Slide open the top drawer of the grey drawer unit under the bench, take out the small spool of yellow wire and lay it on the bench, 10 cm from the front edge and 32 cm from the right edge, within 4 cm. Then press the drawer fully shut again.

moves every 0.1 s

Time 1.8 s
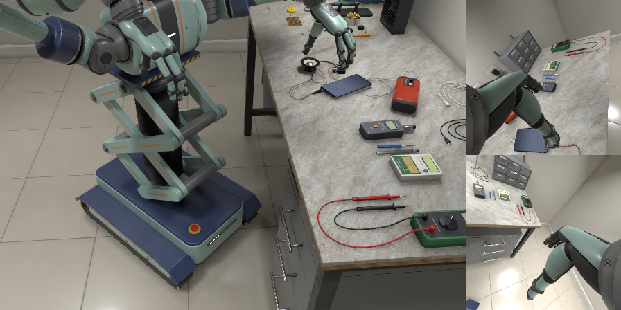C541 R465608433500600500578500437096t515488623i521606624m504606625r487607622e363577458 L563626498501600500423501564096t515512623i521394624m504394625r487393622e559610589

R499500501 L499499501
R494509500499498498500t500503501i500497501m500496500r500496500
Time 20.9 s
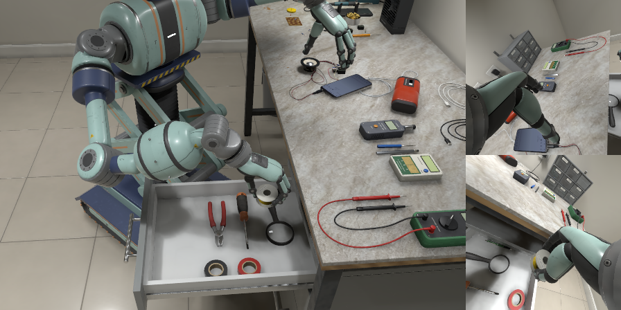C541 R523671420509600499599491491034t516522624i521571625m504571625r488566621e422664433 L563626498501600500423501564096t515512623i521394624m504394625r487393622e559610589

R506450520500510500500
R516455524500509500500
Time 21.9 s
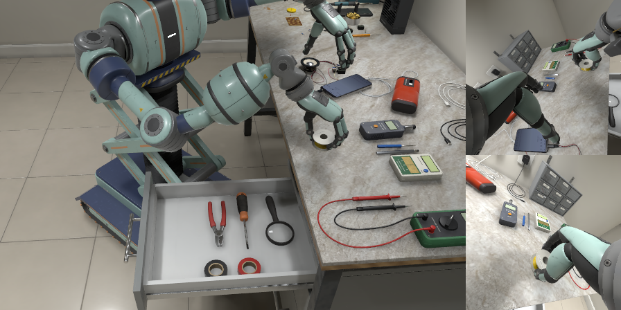C541 R559652446508600497594491467034t515522624i521571625m504571625r488566621e460647448 L563626498501600500423501564096t515512623i521394624m504394625r487393622e559610589

R519522508t499517496
R510520504
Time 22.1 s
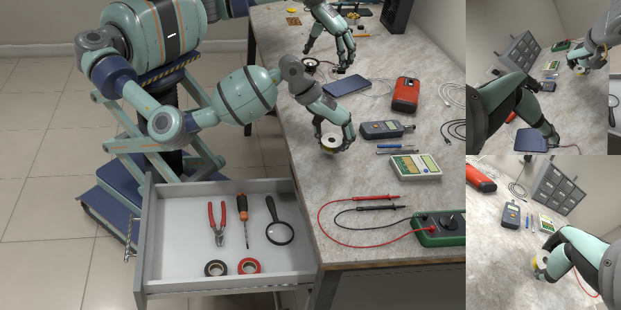C541 R564657448508600497594491466034t515522624i521571625m504571625r488566621e463649451 L563626498501600500423501564096t515512623i521394624m504394625r487393622e559610589

R503512502
hold
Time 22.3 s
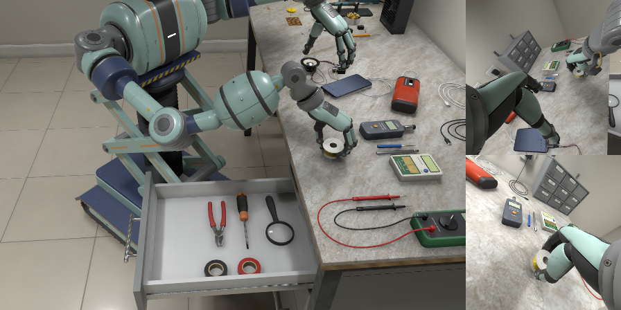C541 R565660448509600497594491466034t514522624i521571625m504571625r488566621e463650451 L563626498501600500423501564096t515512623i521394624m504394625r487393622e559610589

hold
hold
hold
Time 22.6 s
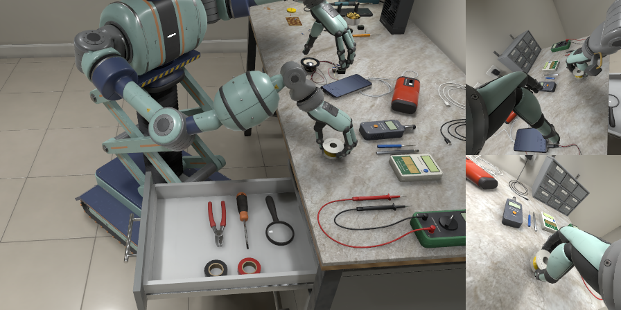C541 R565660448509600497594491466034t514522624i521571625m504571625r488566621e463651451 L563626498501600500423501564096t515512623i521394624m504394625r487393622e559610589

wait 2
R498499501
hold
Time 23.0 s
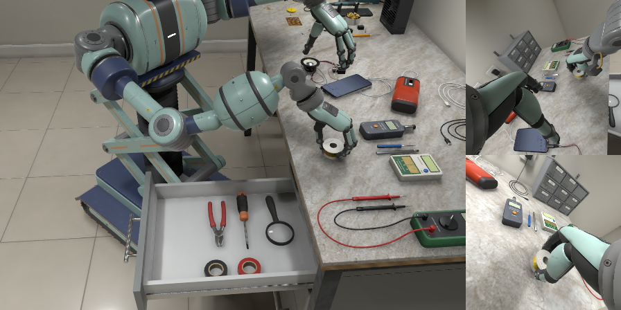C541 R565660448509600497594491466034t514522624i521571625m504571625r488566621e463651451 L563626498501600500423501564096t515512623i521394624m504394625r487393622e559610589

hold
hold
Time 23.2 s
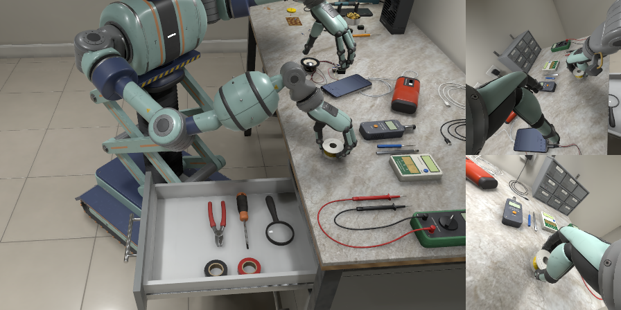C541 R565660448509600497594491466034t514522624i521571625m504571625r488566621e462651451 L563626498501600500423501564096t515512623i521394624m504394625r487393622e559610589

R498500501
R498502501
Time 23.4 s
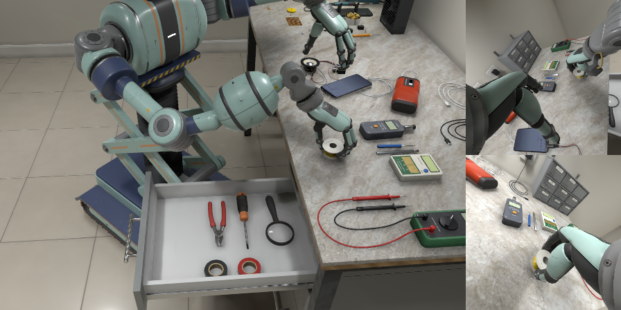C541 R565660448509600497594491466034t514522624i521571625m504571625r488566621e462651451 L563626498501600500423501564096t515512623i521394624m504394625r487393622e559610589

R499504501
R499505501
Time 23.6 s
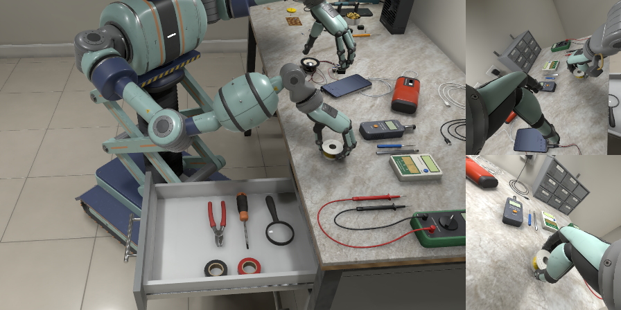C541 R565661448509600497594491466034t514522624i521571625m504571625r488566621e462652451 L563626498501600500423501564096t515512623i521394624m504394625r487393622e559610589

R498505501
R498504501
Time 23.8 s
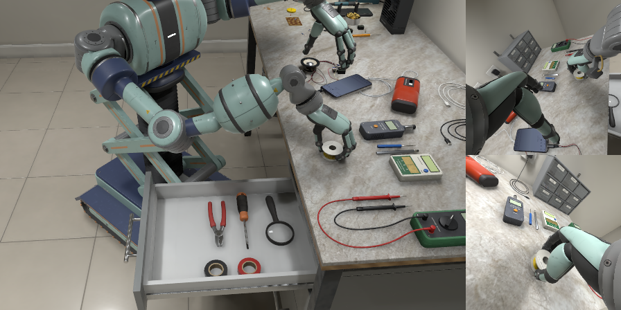C541 R565662448509600497594490467034t514522624i521571625m504571625r488566621e462652451 L563626498501600500423501564096t515512623i521394624m504394625r487393622e559610589

R498498501
R499498500t502517497i500489498r500499500
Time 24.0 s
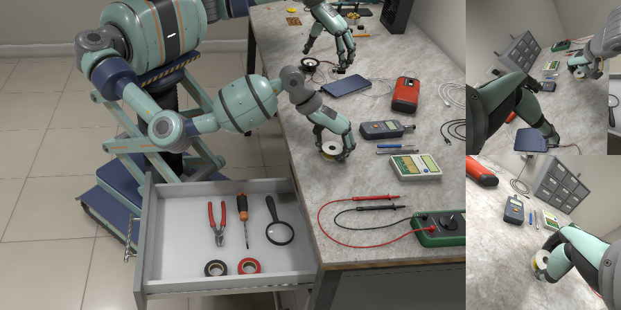C541 R565663448509600497594490467033t514523623i521571625m504571625r488566621e462652451 L563626498501600500423501564096t515512623i521394624m504394625r487393622e559610589

hold
hold
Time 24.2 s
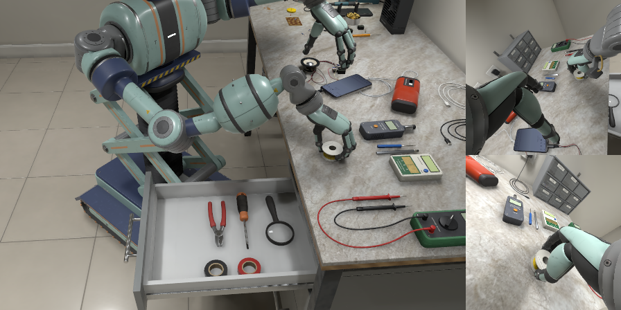C541 R565662448509600497594491466034t514522624i521571625m504571625r488565621e462652451 L563626498501600500423501564096t515512623i521394624m504394625r487393622e559610589

hold
hold
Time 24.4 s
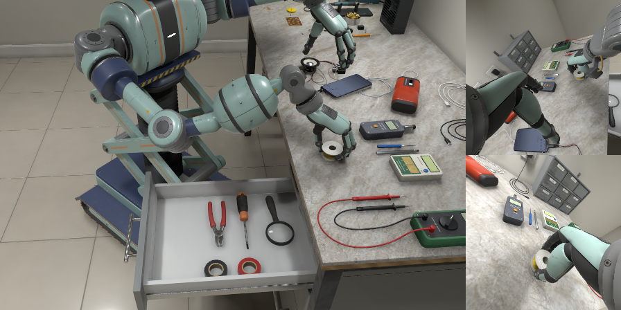C541 R565662448509600497594491466034t514522624i522571625m504571625r488565621e462652451 L563626498501600500423501564096t515512623i521394624m504394625r487393622e559610589

Rt501511498i499493499m500495499
R498498501t500503500i500498500m500499500
Rt500499500i500501500m500501500r500501500
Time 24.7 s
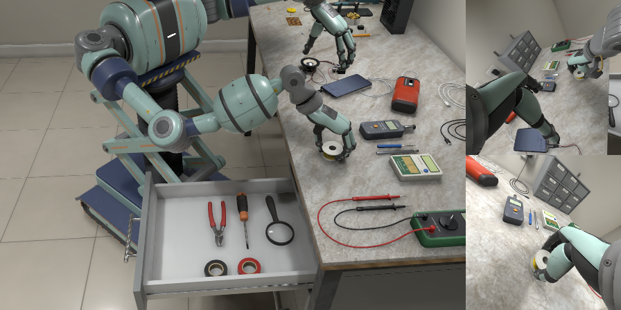C541 R565662448509600497594491466035t515522624i521572625m504571625r488565621e462652451 L563626498501600500423501564096t515512623i521394624m504394625r487393622e559610589

R499498501
Rt500500499i500501500m500501500r500502500
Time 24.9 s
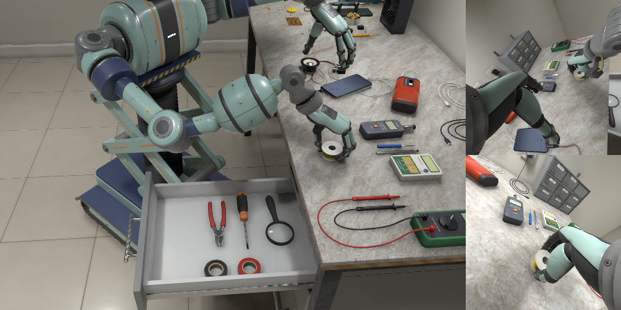C541 R565662448509600497594491466038t514520624i522573625m504572625r488566621e462652451 L563626498501600500423501564096t515512623i521394624m504394625r487393622e559610589

Rt500499500m500501500r500502500
Rt500497500i500503500m500504500r500504500
